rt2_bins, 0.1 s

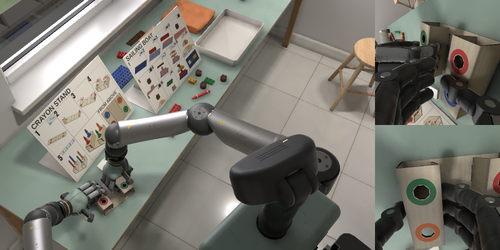R 621 42 43, 0 13 -99, 2 99 13, 39, tips 0 -46 145, 23 11 146, 0 11 146, -23 11 146. L 623 120 72, 7 -84 -53, -4 53 -85, 7, tips 0 13 145, 23 -11 147, 0 -11 147, -23 -11 147. Base. Camera -32 379 1336, 41 -45 -79, -71 -71 3

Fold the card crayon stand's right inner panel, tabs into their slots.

0 128 128 127 128 128 128 205 128 128 128 128 134 130 128 133 128 128 133 128 128 128 128 128 128 128 205 128 128 128 128 128 128 128 128 128 128 128 128 128 128 128
